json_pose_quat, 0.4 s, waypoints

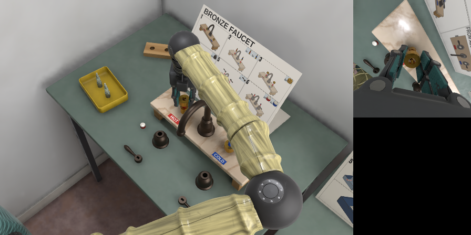R 707 -354 147, 0 -1 -100, 14 -99 1, 32. Camera -13 -563 1129, 54 18 -82, 29 -96 -1
{"arm": {"position": [0.707, -0.354, 0.147], "rotation": [0.003, 0.997, 0.072, 0.001], "gripper": 0.032}}

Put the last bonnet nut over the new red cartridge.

{"arm": {"position": [0.708, -0.355, 0.138], "gripper": 0.023}}
